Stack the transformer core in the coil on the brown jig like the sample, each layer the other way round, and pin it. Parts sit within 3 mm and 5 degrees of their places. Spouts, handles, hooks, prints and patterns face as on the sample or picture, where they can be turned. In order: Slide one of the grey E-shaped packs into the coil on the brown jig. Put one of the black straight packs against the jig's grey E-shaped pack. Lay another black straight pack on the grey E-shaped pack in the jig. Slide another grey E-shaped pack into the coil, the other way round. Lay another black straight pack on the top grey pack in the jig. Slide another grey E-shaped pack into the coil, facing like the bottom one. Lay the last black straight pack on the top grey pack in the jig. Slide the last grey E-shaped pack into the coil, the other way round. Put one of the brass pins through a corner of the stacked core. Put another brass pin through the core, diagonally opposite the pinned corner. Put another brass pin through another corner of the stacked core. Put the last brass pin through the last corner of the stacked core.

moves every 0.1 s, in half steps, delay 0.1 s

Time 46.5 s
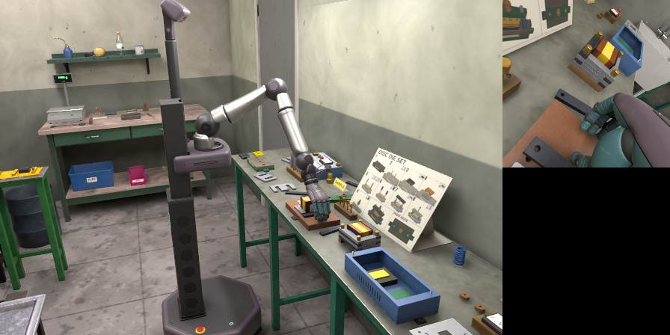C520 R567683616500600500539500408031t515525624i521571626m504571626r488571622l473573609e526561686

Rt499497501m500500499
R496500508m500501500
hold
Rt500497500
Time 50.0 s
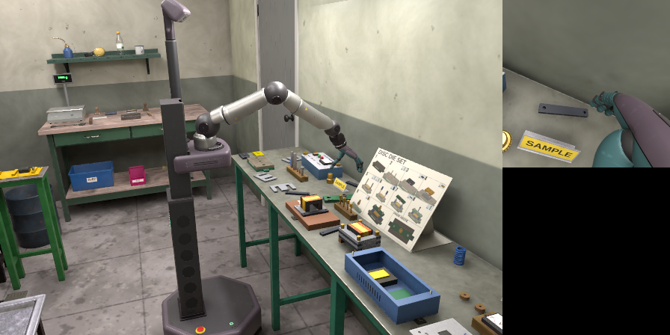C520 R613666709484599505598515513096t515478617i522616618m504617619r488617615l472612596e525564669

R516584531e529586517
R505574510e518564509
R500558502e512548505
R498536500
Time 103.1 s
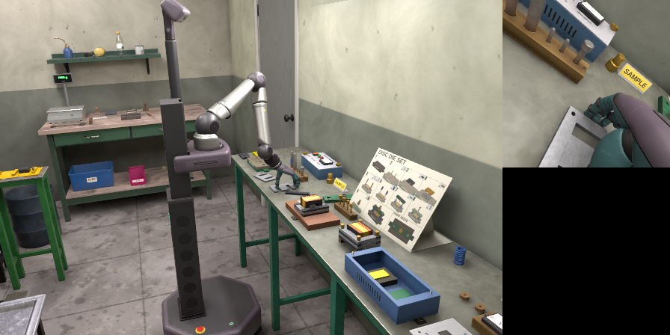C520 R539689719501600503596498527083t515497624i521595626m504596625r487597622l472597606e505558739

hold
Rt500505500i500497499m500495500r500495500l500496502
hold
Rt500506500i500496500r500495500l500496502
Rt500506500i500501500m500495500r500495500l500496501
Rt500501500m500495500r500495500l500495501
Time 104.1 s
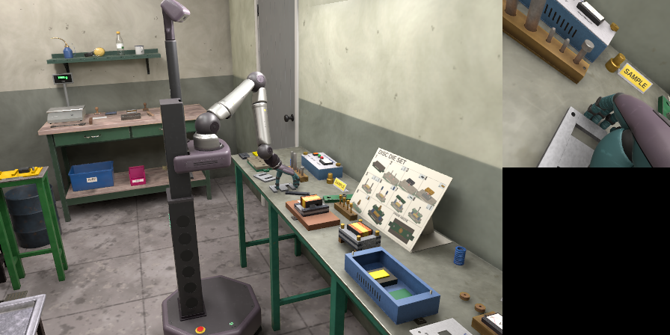C520 R539689719501600503596498527076t515500624i521591625m504592625r487591621l473585610e505558739

Ri500482500m500490499r501495500
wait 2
R500488498
R500470498e484474495
R500442498
R500412496
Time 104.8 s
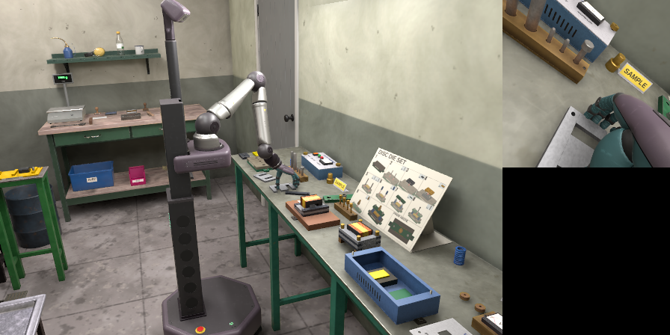C520 R539689718500600502596499527074t516502625i521591625m504592625r488591621l473585610e504557739

R503380486
R508368466
R520388429e464394392
R531422392e502438390
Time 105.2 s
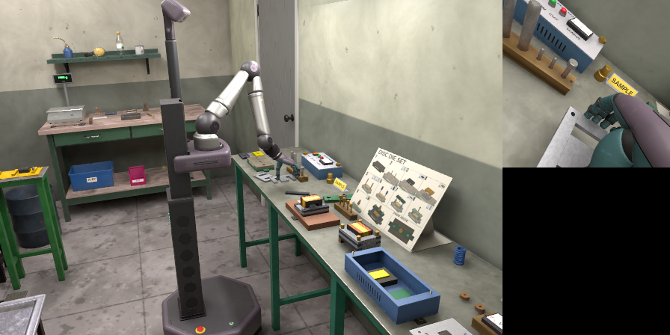C520 R540674717501600503596498527074t516502625i521591625m504592625r488591621l473585610e497541732

R539458366e537476392
R545480354500498502500e553500393
R546490349e557512395
R544492346
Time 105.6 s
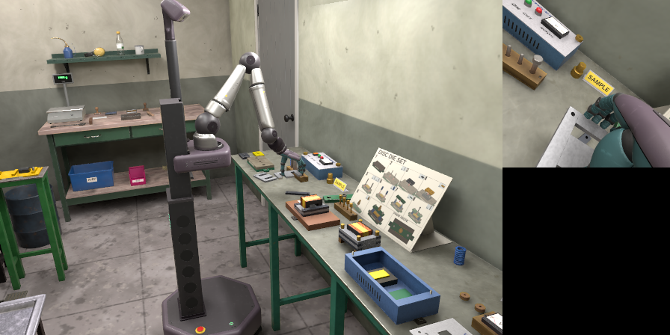C520 R546665700501600503596498527074t516502625i521591625m504592625r488591621l473585610e499533716

R544494348500498500500
R544494348
R543500354
R539508366e550548425
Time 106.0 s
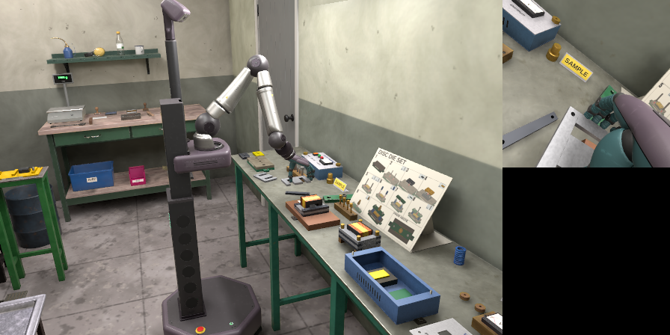C520 R553665676501600503596498528074t516502625i521591625m504592625r488591621l473585610e508536700

R527532401500498502500
R515552437t499534496r500494500
R506558468
R503552482
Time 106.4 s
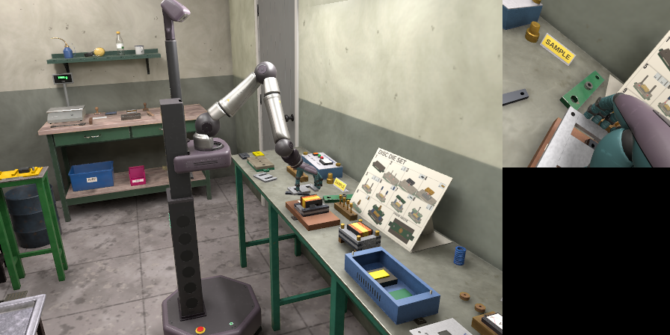C520 R558669659501600503596498529074t515502625i521591625m504592625r488591621l473585610e516544690

R501532490
hold
hold
hold
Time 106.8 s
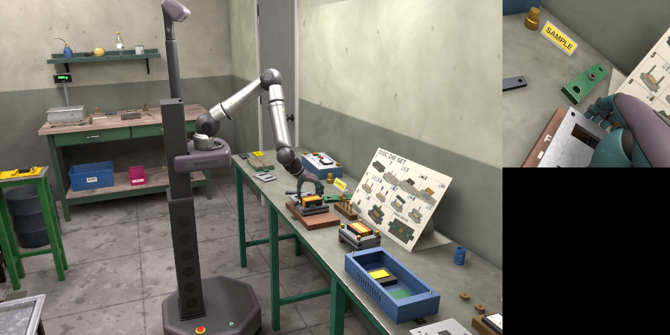C520 R559676656501600503596498529074t515502625i521591625m504592625r487591621l473585610e520551687

hold
hold
hold
R496494502
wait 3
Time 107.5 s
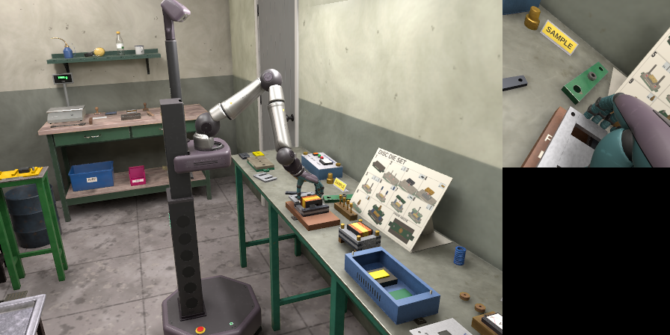C520 R559676657501600503596498529074t515502625i521591625m504592625r487591621l473586610e521551688

hold
R500496496502498502500
R501500490504498504500
R505500482
R505498476502498504500
R508496470
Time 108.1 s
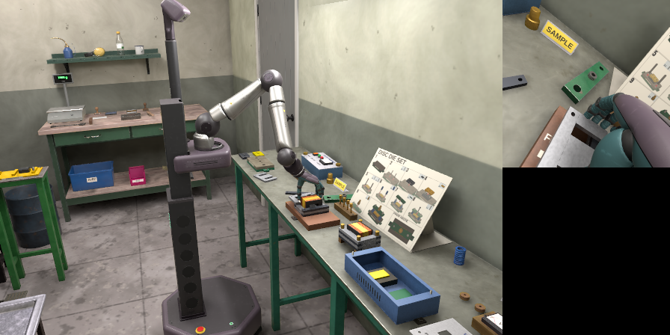C520 R559677656500600505595499530074t515502625i521591625m504592625r487591621l473586610e521552686

R508496466
R508498468
R505498472
R503498482
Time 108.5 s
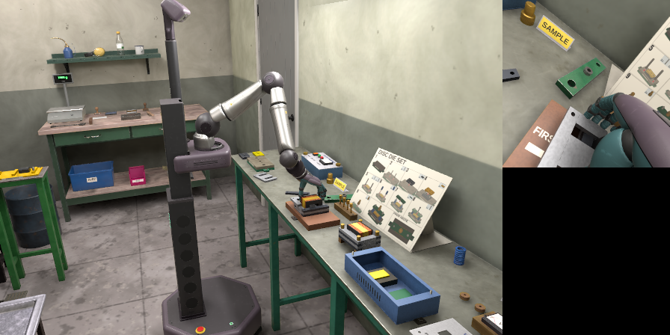C520 R561678651499600505595500531074t515502625i521591625m504592625r487591621l473586610e522553683

hold
hold
hold
hold
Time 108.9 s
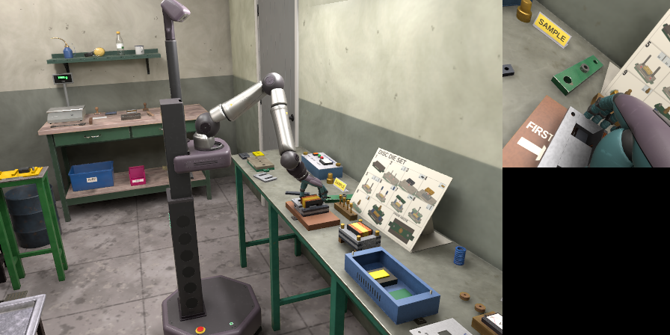C520 R561678648499600505595499531074t515502625i521591625m504592625r487591621l473587610e522554682

R500502500500500500500t500517500i500491501m501495500r500497500l500501500
R500500502t499500500i500499500m500499500r500500501l500499500
Rt500498500i500502500m500502500r500502500l500502499
R500496502t500497500i500504500m500504500r500504500l500504499
R498488500498502498500t500495500i500507500m500507500r500507500l500508497
R496480502496504496500t500495500i500505500m500505500l500508497
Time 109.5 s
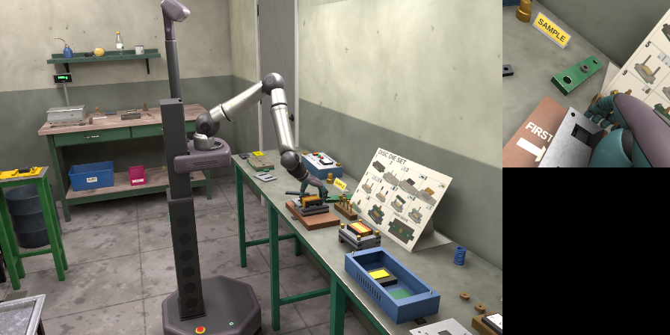C520 R562678649499600505595499531080t515499624i521594626m504594625r487594621l473589609e523554682

R496474506t500498500i500502500l500507497
R499474516
R504480538l500503499
R507488560
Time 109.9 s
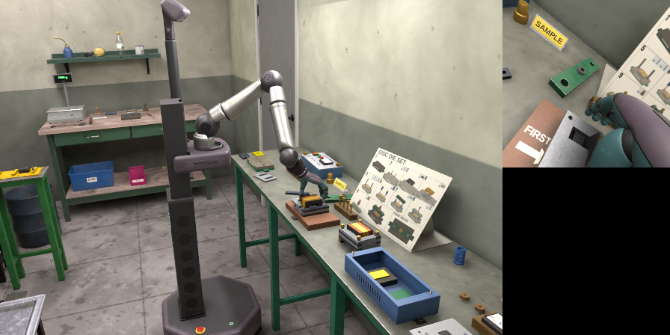C520 R562675649501600503596498529089t515495624i521599626m504599625r487599622l473597606e521551683

R512498577
R512506579
R509516562
R504524538
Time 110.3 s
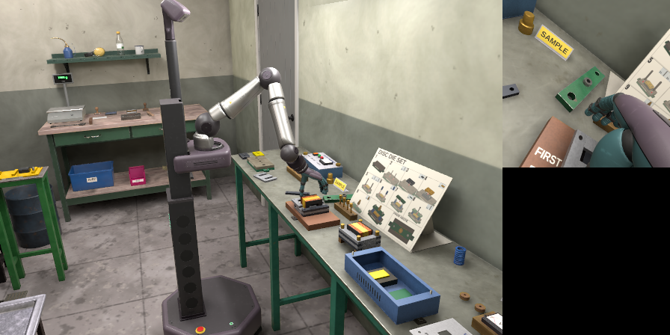C520 R564674659501600503596498529088t515495624i521599626m504599625r487599622l473598605e519549689

R503524514
R504518492e514522501
R507510476
R510504463
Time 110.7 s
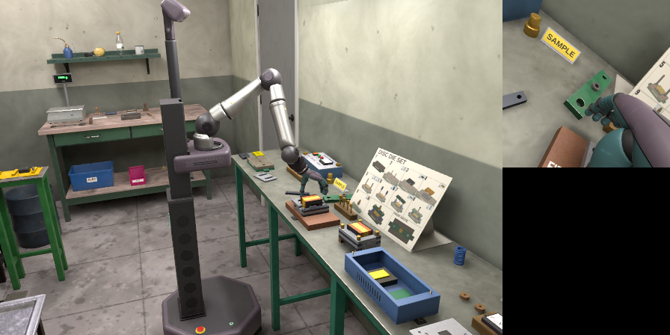C520 R565677664501600503596498529088t515495624i521599626m504599625r487599622l473598605e521551692

R512500459
R512500457
R508500466
R507498474t497500500
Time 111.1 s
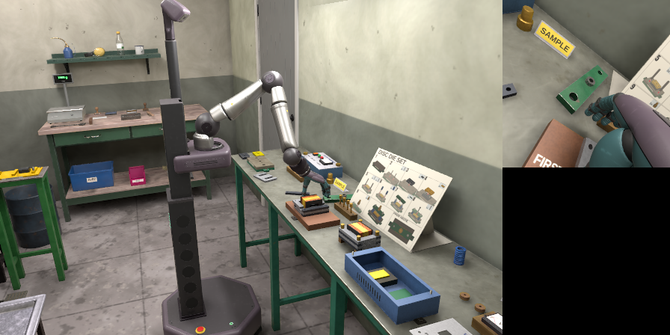C520 R566678658501600503596499529089t517495624i521599626m504599625r487599622l473598605e522553689

R503498482
R501498488t497500500
hold
hold
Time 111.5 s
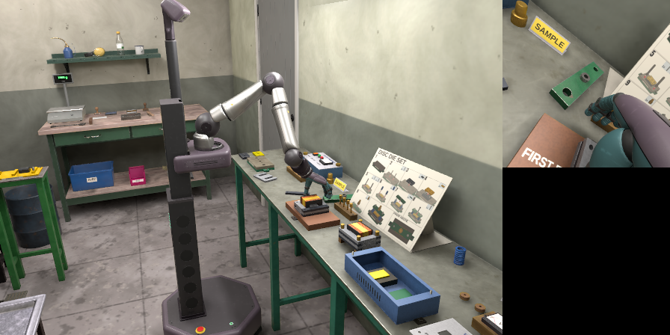C520 R568678655501600503596498529089t515495625i521599626m504599625r487599622l473598605e523554687

Rt498501500
hold
hold
Rt498500499
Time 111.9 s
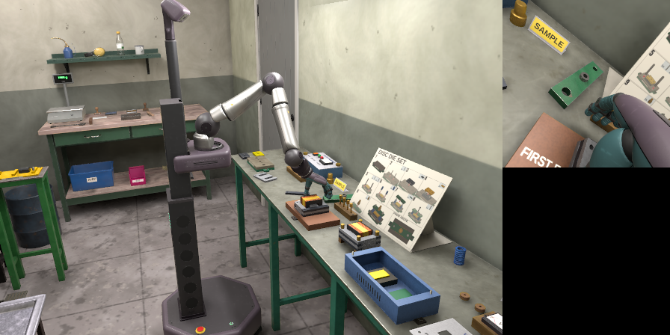C520 R568678654501600503596498529088t515495625i521599626m504599625r487599622l473598605e523554687

R498484500t499511500i500488500m500488500r500489500l500490504
R496460506
R495436514500494500500t500512500i500490500m500488500r500489500l500489502
R491422526500484500500t500511500i500490500m500488500r500488500l500489500
